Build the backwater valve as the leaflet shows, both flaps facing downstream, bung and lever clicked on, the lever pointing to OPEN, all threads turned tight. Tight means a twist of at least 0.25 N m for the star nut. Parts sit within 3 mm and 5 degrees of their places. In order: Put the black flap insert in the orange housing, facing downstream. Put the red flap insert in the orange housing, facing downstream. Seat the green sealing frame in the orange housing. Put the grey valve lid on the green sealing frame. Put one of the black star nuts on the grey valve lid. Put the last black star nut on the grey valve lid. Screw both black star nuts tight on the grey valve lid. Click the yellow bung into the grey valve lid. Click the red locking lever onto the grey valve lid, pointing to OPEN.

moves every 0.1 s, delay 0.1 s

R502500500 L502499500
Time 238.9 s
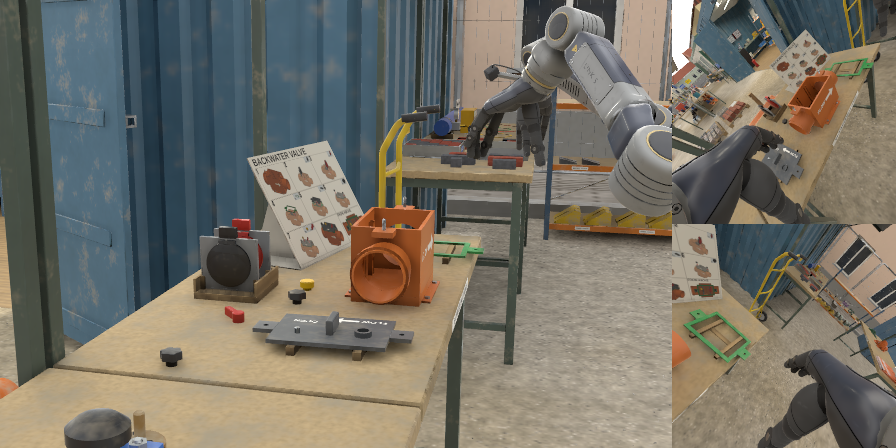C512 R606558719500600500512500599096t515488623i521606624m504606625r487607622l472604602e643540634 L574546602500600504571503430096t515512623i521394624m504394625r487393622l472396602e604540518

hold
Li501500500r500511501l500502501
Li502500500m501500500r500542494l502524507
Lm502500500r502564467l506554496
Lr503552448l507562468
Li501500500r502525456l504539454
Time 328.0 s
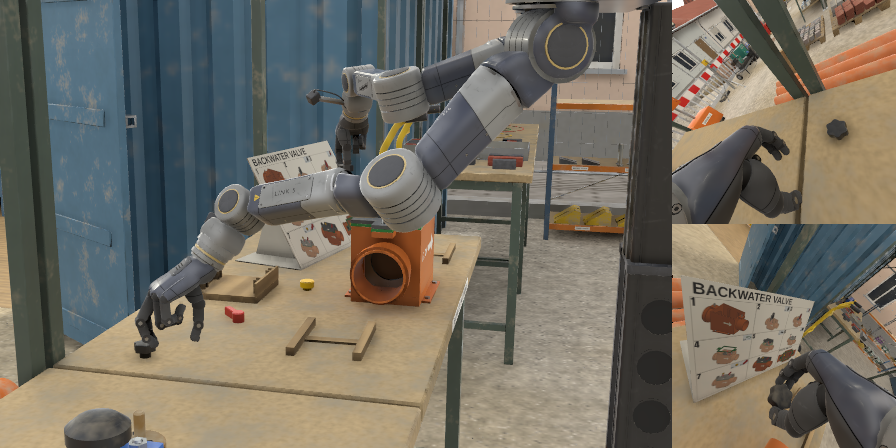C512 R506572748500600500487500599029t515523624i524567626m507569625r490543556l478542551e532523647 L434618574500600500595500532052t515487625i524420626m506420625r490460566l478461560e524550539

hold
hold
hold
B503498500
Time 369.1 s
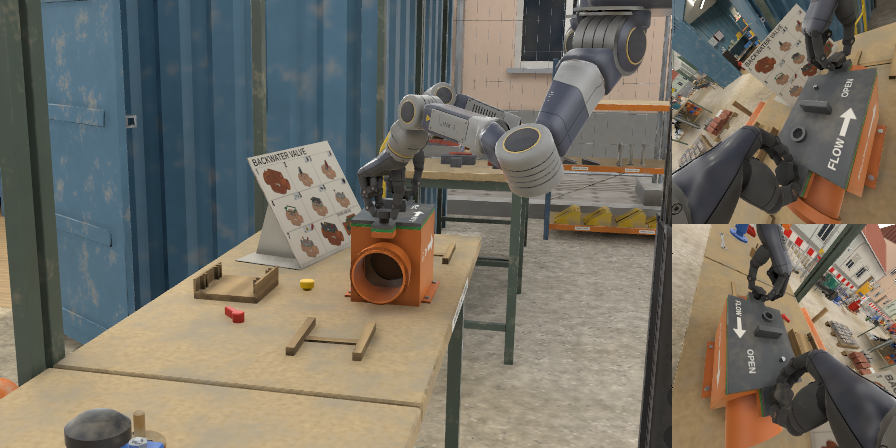C512 R541584730501600500416500446029t515526624i524570625m506571626r490543556l478542551e629564763 L525584668500600499557499418029t517477624i524435626m506432625r490457556l478458551e578545581

R502498501501549500500e506512476 L499499499500546500500
R502498501501550500500 L499499499500547500500
R502498501501551500500 L498499500501548500500t497484496i498510497
R502498501500553500500e473497492 L498499500500550500500
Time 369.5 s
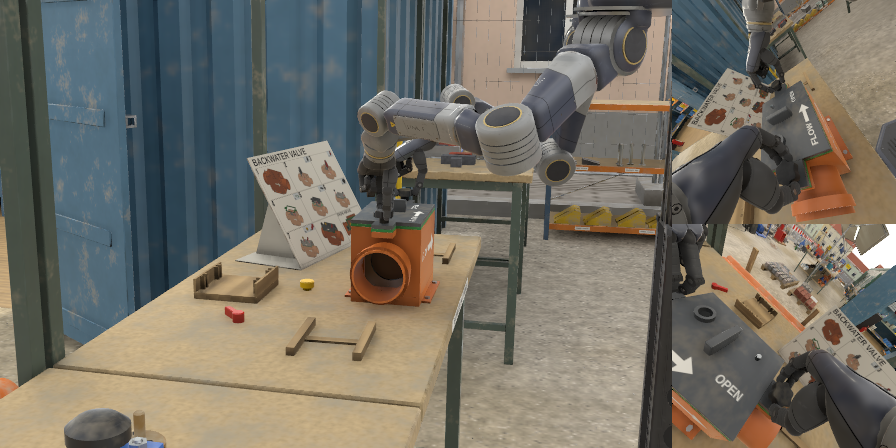C512 R541584730500600499402500518029t517527624i524571626m506571626r490543556l478542551e632570751 L525584668500600499489499401029t518477624i524434626m506432625r490457556l478458551e570537583

R503498502500554500500t500508498i499493499m500493498 L498499500500552500500t498491498i499506498m500504499
R503498502501555500500t499501500i500499500m500499500 L498499501500553500500t500499500i500501500m500501500e467478546
R503498501501547500500t499499500i500501500m500501500 L499499502500545500500t500502500i500499500m500499500
R503498501501526500500t498498500i499502500m500503500 L499498502500524500500t499503500i500499500m500498500
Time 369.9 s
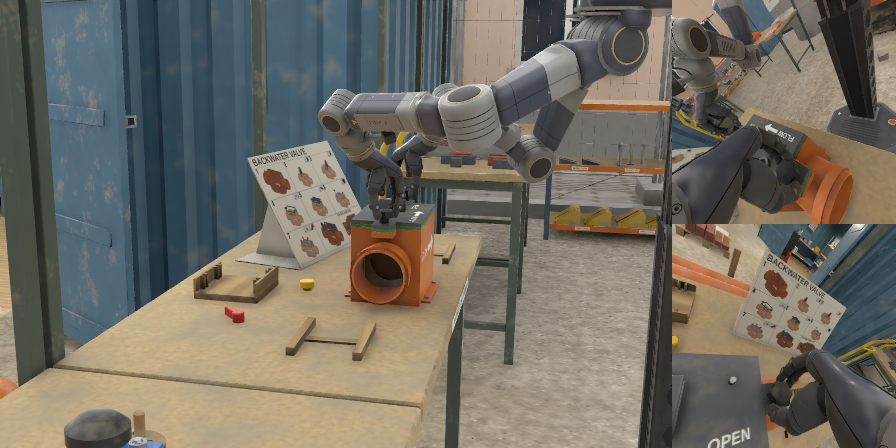C512 R541584730499600500444500583031t518525624i525572626m506572626r490543556l478542551e618568747 L525584668500600500423500437031t519477624i525432626m506431625r490457556l478458551e557530598

R502498501t499497500i499504500m500504500 Lt499504500i500498500m500496500
Rt499494500i500506500m500507500r500499501l500499501 L502499500t499506500i499494499m500494500r500501501l500501501
R502499500500491499500t498493500i500504500m500504500r500497503l500500503 L502500500499492500500t498504500i499490499m500494500r500501502l500500503
R501500500499470499500r500498506l501498505e522506512 L501500500499471500500t498503500i499493499r500502506l500501504e512509477
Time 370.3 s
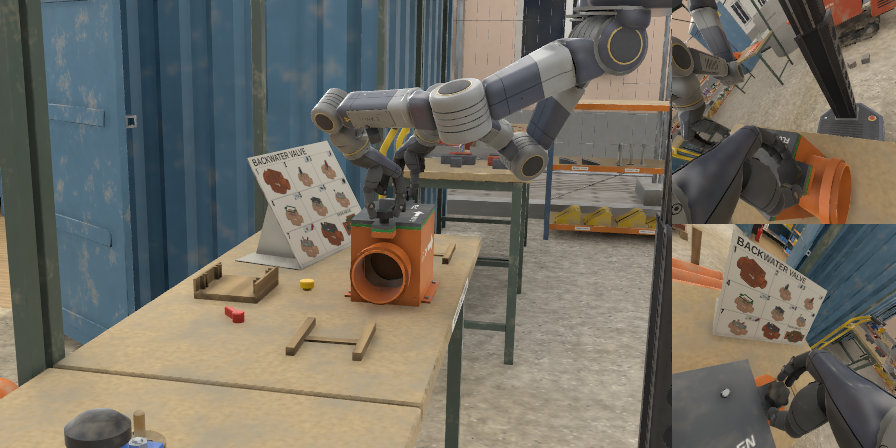C512 R541583730500600500455499589041t517520624i524577626m506577626r490542556l478541551e613566745 L525584668500600500416500446041t518482624i525427626m506426625r490458556l478458551e554528604

R501500500499453500500r500499504l500499503 L501499500500454500500t498501500r500501504l501502506
R502499500500447501500t499499500r500500503l501498505 L502499500500448500500i500501500e529518459
R502499499500446501500r500500502 L503498500500448500500t499500500i500501500r500502503l500501502
R502499500500447501500r500500502l501499503e522500513 L502499500500449500500r500502503l500500502
